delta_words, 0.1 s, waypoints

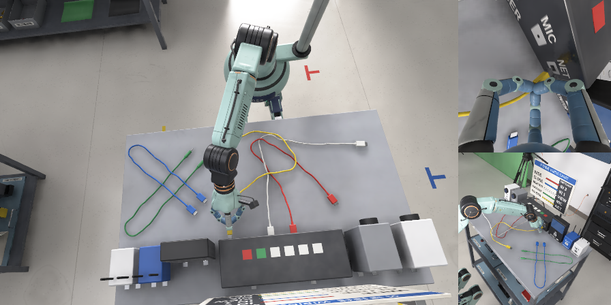R -60 907 134, 3 82 -56, -81 -30 -49, 1, tips 0 -10 133, 5 3 130, -8 6 133. Base. Camera 948, -6 92 39, 100 7 0

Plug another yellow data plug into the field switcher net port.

R right 2 near 2 tipnear 2 tipleft 3 close 1t500505497i496498498m508494494 B500500500
